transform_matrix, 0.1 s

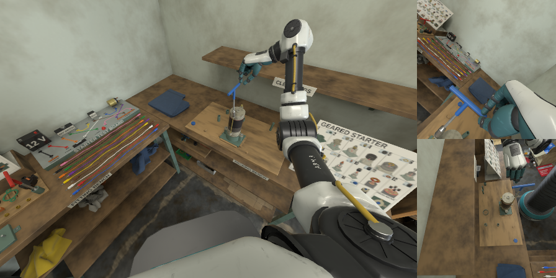R 596 -331 417, 16 20 -97, 62 74 25, 0, tips 15 38 124, 16 55 125, 6 43 74, -10 40 66, -22 39 60. Base. Head -15 50. Camera 69 -26 724, 62 -17 -77, -27 -96 0
matrix: -0.768 0.620 0.162 0.596 0.641 0.742 0.197 -0.331 0.001 0.255 -0.967 0.417; gripper: 0.000; thumb: 0.015 0.038 0.124; index: 0.016 0.055 0.125; middle: 0.006 0.043 0.074; ring: -0.010 0.040 0.066; little: -0.022 0.039 0.060
base: 0.000 0.000 0.000
head: -0.270 0.870

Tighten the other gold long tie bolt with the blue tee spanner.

matrix: -0.768 0.620 0.162 0.596 0.641 0.742 0.196 -0.331 0.001 0.255 -0.967 0.417; thumb: 0.015 0.037 0.124; index: 0.016 0.055 0.126; ring: -0.010 0.041 0.066; little: -0.021 0.039 0.059
head: -0.271 0.870
